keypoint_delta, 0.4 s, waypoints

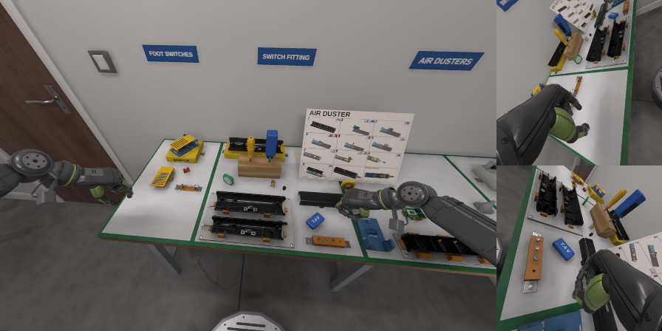R 346 588 341, 1 100 2, -80 0 60, 0, tips 18 38 106, 19 50 107, 6 44 68, -10 41 61, -22 40 55. L -411 495 349, 0 100 0, -81 -1 -59, 18, tips 15 -24 124, 15 -70 125, 6 -43 74, -10 -40 66, -22 -39 60. Base. Camera 636, 0 70 71, 100 0 0

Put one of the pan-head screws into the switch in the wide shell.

R501471500504500496497500501t500501500i500498499m500500500r500500500l500500500 L500500500496500497503500502t500501500i500500500m500500500r500500500l500500500 B500500500
